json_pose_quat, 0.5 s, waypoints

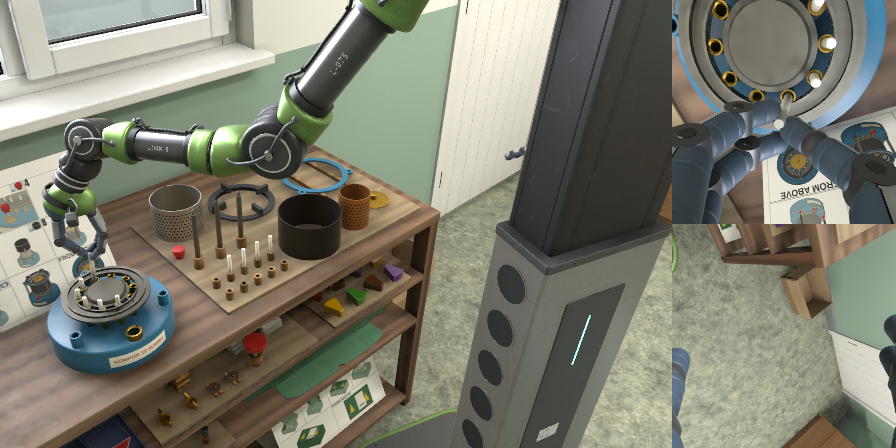R 212 -215 226, 55 3 -84, 84 5 55, 126, tips 0 -75 146, 12 74 147, -12 74 147. L 407 697 171, -8 -8 -99, 14 99 -9, 0, tips 0 6 144, 12 -11 147, -12 -4 144. Base. Camera -645 700 909, 73 -38 -57, -43 -90 3
{"right": {"position": [0.212, -0.215, 0.226], "rotation": [0.197, 0.659, 0.696, 0.206], "gripper": 0.126, "thumb": [0.000, -0.075, 0.146], "index": [0.012, 0.074, 0.147], "middle": [-0.012, 0.074, 0.147]}, "left": {"position": [0.407, 0.697, 0.171], "rotation": [0.035, -0.071, -0.996, 0.040], "gripper": 0.000, "thumb": [0.000, 0.006, 0.144], "index": [0.012, -0.011, 0.147], "middle": [-0.012, -0.004, 0.144]}, "base": [0.000, 0.000, 0.000]}

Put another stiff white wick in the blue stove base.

{"left": {"position": [0.407, 0.697, 0.157], "thumb": [0.000, 0.000, 0.142], "index": [0.012, -0.001, 0.143], "middle": [-0.012, -0.003, 0.144]}}
